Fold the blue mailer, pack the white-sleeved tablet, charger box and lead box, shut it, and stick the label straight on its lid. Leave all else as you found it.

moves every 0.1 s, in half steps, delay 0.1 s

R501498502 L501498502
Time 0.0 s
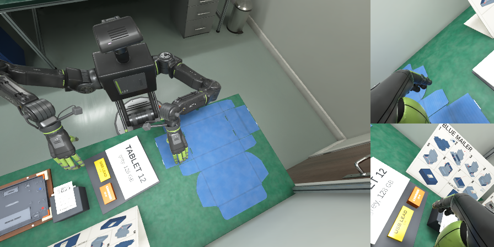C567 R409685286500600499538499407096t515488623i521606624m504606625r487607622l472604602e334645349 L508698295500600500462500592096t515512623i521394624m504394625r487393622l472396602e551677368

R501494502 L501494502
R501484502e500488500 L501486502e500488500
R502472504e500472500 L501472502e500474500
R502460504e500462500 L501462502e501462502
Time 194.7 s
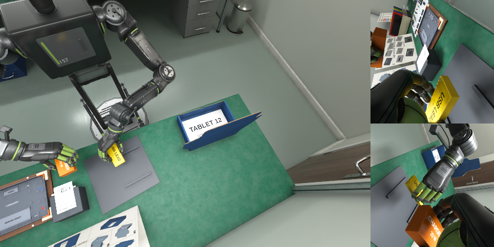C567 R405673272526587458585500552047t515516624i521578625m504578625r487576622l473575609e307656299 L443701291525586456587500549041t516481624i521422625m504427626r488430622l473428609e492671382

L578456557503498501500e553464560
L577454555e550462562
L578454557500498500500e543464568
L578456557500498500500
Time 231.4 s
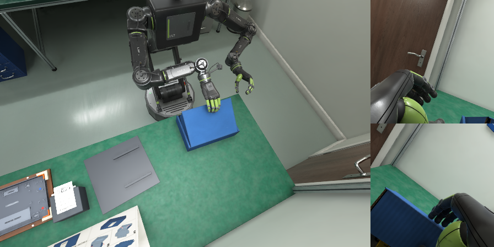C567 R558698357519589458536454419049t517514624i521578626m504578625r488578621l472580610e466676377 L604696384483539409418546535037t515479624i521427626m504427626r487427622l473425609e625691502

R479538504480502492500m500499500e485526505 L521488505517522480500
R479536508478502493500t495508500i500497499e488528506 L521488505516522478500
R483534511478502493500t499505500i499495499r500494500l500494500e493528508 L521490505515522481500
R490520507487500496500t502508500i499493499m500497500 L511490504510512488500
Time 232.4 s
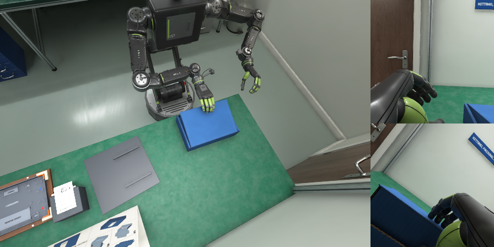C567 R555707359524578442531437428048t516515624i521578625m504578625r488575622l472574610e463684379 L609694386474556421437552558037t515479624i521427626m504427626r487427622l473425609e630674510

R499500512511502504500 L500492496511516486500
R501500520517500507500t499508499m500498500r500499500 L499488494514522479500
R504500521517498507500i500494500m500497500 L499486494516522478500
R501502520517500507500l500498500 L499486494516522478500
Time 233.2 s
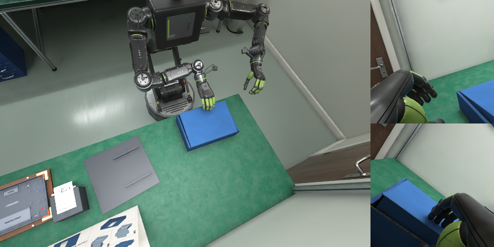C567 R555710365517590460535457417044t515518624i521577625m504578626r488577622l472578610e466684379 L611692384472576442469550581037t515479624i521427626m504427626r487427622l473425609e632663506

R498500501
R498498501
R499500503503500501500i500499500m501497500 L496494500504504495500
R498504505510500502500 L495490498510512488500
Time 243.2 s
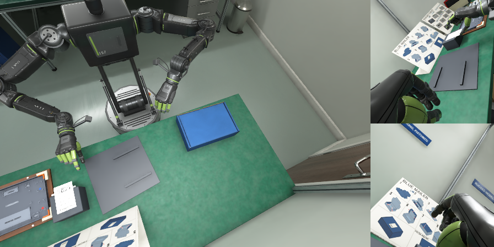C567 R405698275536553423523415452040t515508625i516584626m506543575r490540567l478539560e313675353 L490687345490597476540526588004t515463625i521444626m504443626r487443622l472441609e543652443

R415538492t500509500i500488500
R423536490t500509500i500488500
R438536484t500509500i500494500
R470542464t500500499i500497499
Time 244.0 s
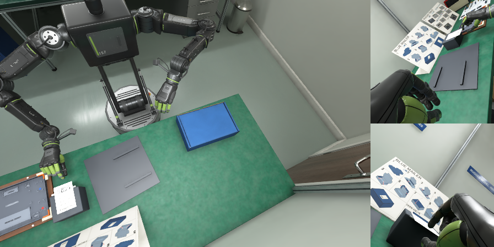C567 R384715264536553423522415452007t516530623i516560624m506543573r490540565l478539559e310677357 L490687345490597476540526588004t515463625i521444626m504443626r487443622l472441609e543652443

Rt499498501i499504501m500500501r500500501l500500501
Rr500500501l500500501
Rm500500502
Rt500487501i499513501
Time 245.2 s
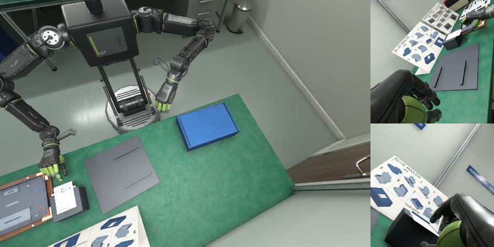C567 R383715264535553423522415452022t515521624i515573626m506543574r490540566l479539559e309677357 L490687345490597476540526588004t515463625i521444626m504443626r487443622l472441609e543652443

R504502478
R509500473
R511498474e521504480
R512496476
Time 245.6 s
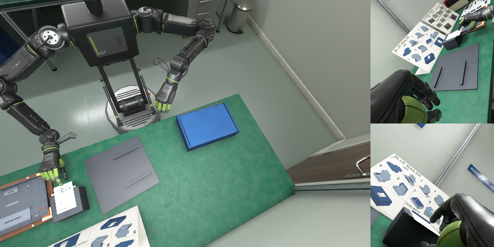C567 R384716258535553423522415452022t515521624i515573626m506543574r490540566l479539559e312679355 L490687345490597476540526588004t515463625i521444626m504443626r487443622l472441609e543652443

R511496478500502500500
R507498487
hold
hold
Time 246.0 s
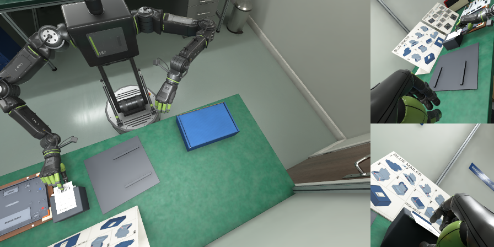C567 R386716254534553423521415451022t515521624i515573626m506543574r490540566l479539559e315680352 L490687345490597476540526588004t515463625i521444626m504443626r487443622l472441609e543652443

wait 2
Rt500506500i500494500
hold
Ri500494500
Rt500504500i500494500
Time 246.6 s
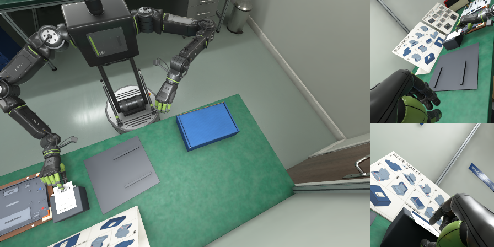C567 R386716254534553422521415451015t515526624i515568626m506543574r490540566l479539559e315680352 L490687345490597476540526588004t515463625i521444626m504443626r487443622l472441609e543652443

Rt500504500i500494500
Rt500504500i501494500
Rt500504500i501494500
Rt500504500i501494500
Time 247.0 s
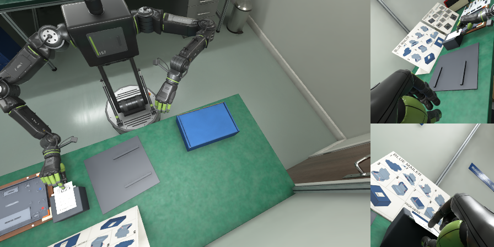C567 R386716254534553422521415451007t515530624i516561626m506543574r490540566l479539559e315680352 L490687345490597476540526588004t515463625i521444626m504443626r487443622l472441609e543652443

Rt499504500i500494500
Rt499505500i500494500
Rt500505500i500499499
Rt500505500
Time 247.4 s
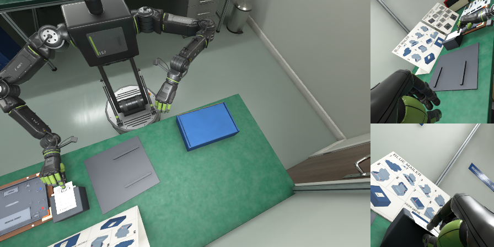C567 R386715254534553422521415451000t515535624i516556627m506543574r490540566l479539559e315680352 L490687345490597476540526588004t515463625i521444626m504443626r487443622l472441609e543652443

Rt500505500
Rt500505500
Rt500501499i500498499
Rt501505498i501493498m500500498r500500498l500500499
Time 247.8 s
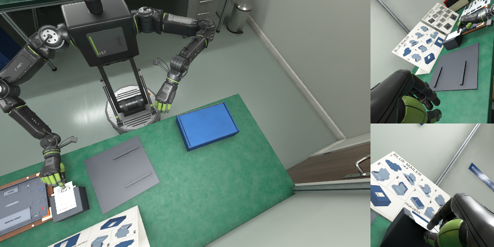C567 R386716254534553422521415451000t515540625i516558626m506543574r490540566l479539559e315680352 L490687345490597476540526588004t515463625i521444626m504443626r487443622l472441609e543652443

Rm500500497r500500497l500500497
Rm500500497
Rm500500497r500500497l501501497
R501496502m500500497r500500497l501501498
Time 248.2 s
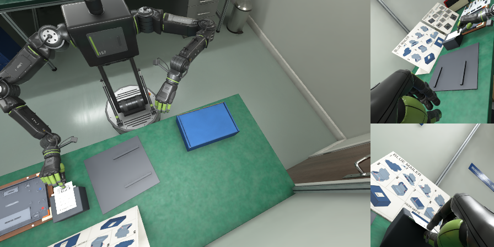C567 R386715254534553422521415451000t515540624i516556625m506544571r490540563l478539557e316680352 L490687345490597476540526588004t515463625i521444626m504443626r487443622l472441609e543652443

R500480504m500500497l501501498
R499462507
R498450510m500500497r500501498l500501499
R495440512t500503499
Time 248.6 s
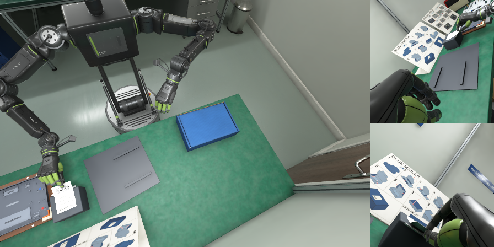C567 R386711255534553423521415451000t515542624i516554625m506544568r490540561l479540554e314678353 L490687345490597476540526588004t515463625i521444626m504443626r487443622l472441609e543652443

R495436512r500501499l500500499
R496436513r500501499
R490442525
R482448540
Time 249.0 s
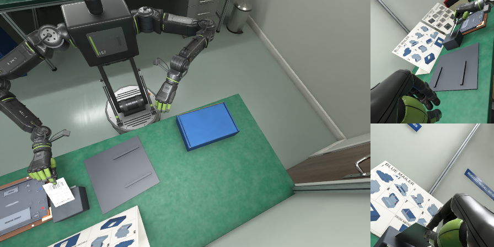C567 R384697258534553422521415451000t515542624i516554625m506544566r490541559l479541553e310672355 L490687345490597476540526588004t515463625i521444626m504443626r487443622l472441609e543652443

R472460564
R464470583
R460478594
R464480588
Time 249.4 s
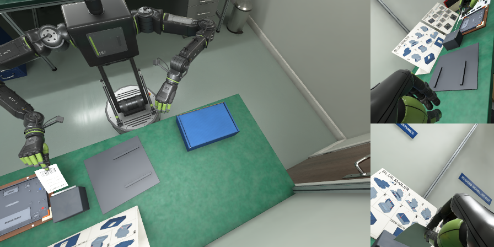C567 R378690273534553422521415451000t515542624i516554625m506544566r490542559l479541553e300664365 L490687345490597476540526588004t515463625i521444626m504443626r487443622l472441609e543652443

R480488553
R495496516
R501500502
hold
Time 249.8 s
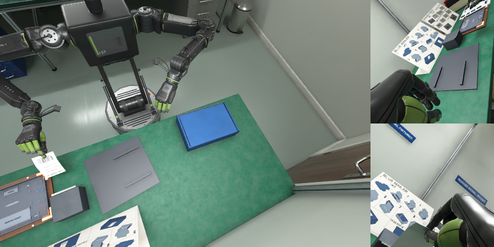C567 R374688282534553422521415451000t515542624i516554625m506544566r490542559l479541553e295657374 L490687345490597476540526588004t515463625i521444626m504443626r487443622l472441609e543652443

R505498502
R539490502501496497500
R576484504502492495500
R591482503503490496500
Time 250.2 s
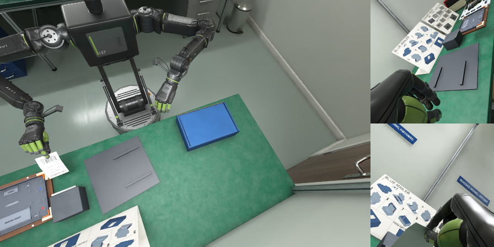C567 R380687282536553423521415451000t515542624i516554625m506544566r490542559l479541553e296659372 L490687345490597476540526588004t515463625i521444626m504443626r487443622l472441609e543652443

R591482503503492496500
R591482503502492495500e540526446
R590482506502490495500e547526447
R589480504501490497500e551528450
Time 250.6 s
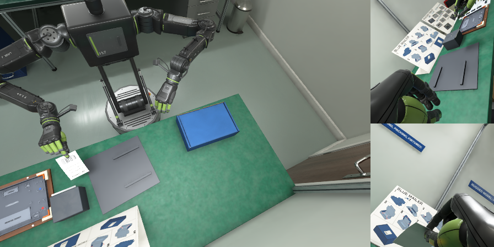C567 R400684282543553427522416451000t515542624i516554625m506544566r490542559l479541553e304666361 L490687345490597476540526588004t515463625i521444626m504443626r487443622l472441609e543653443

R589484504503492496500e557526449
R592482505502492495500e559518448
R589482504502492495500
R589482504502490495500
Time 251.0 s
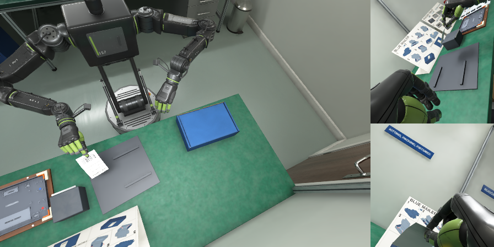C567 R421681283550553432522416451000t515542624i516554625m506544566r490542559l479541553e316671349 L490687345490597476540526588004t515463625i521444626m504443626r487443622l472441609e543652443

R582482503503492496500
R549488504501496497500
R515494503
hold
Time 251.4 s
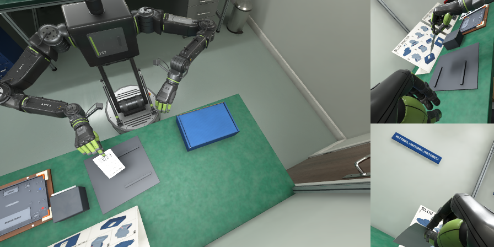C567 R435678283554553435523416450000t515542624i516554625m506544566r490542559l479541553e328674342 L491687345490597476540526588004t515463625i521444626m504443626r487443622l472441609e543652443

hold
hold
hold
B500502499
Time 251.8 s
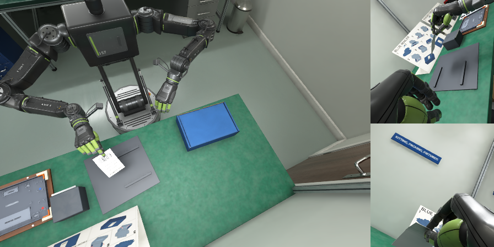C567 R435678283554553435522416451000t515542624i516554625m506544566r490542559l479541553e328674342 L490687345490597476540526588004t515463625i521444626m504443626r487443622l472441609e543652443

B499508497
B499517494
B498526490
B498534487
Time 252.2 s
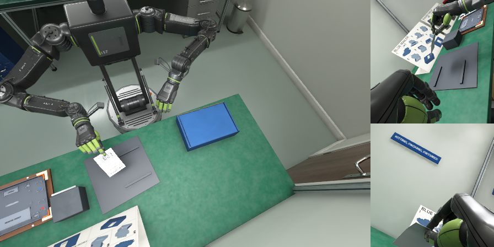C567 R436678285553553434521416450000t515542624i516554625m506544566r490542559l479541553e330674344 L493686346490597477542526587004t515463625i521444626m504443626r487443622l472441609e546652443

B498542484
B497548482
B497553479
B497558478
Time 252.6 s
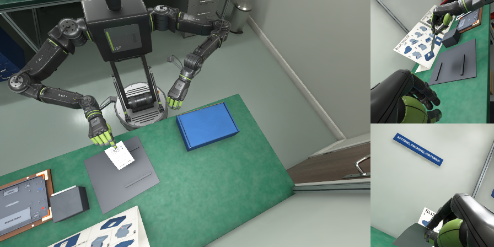C567 R447678294550553431519416449000t515542624i516554625m506544566r490542559l479541553e342674357 L506687351488597477546526585004t515463625i521444626m504443626r487443622l472441609e562653446

B496562476
B496564476
B497564476
B497563476
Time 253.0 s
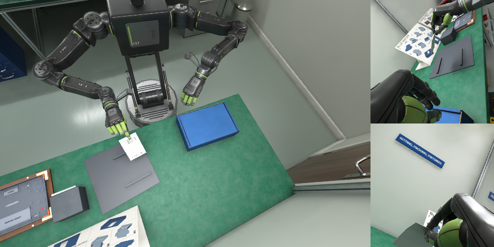C567 R460678305545553428515416448000t515542624i516554625m506544566r490542559l479541553e359674375 L523687358487597478552526581004t515463625i521444626m504443626r487443622l472441609e585652447

B497562476
B497560477
Rt501503499 B497555479
B497549481
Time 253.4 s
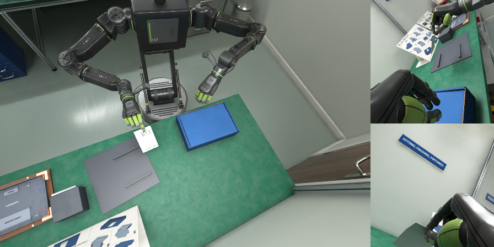C567 R474678314539553425512416447000t515542624i516554625m506544566r490542559l479541553e379674391 L541687362485597479558526577004t515463625i521444626m504443626r487443622l472441609e610652447

B497543483
B498537486
B498529489
B498520492
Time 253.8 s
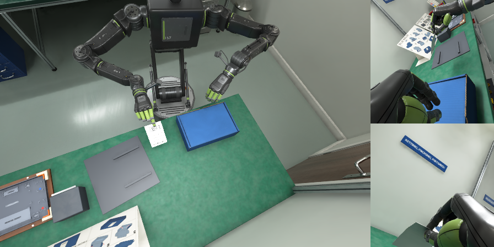C567 R484678320535553423509416447000t515542624i516554625m506544566r490542559l479541553e394674402 L553687365484597480561526575004t515463625i521444626m504443626r487443622l472441609e627652446

B499511496
hold
hold
R496498502
